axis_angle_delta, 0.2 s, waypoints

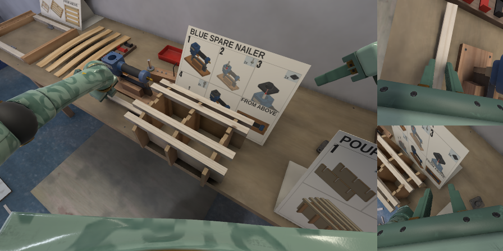R 422 -309 330, 42 23 -88, 48 -88 0, 33. L 628 372 33, 40 33 -86, 85 -48 22, 21. Base. Head 3 57. Camera 103 -21 603, 55 4 -84, 5 -100 -2

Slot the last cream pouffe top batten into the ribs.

right position: 0.0 0.0 0.1; rotation: -0.36 -0.88 -0.31 0.1
left position: -0.4 0.5 3.4; rotation: -0.56 0.83 -0.03 0.5; gripper: 0.0
base: 0.0 0.0 0.0
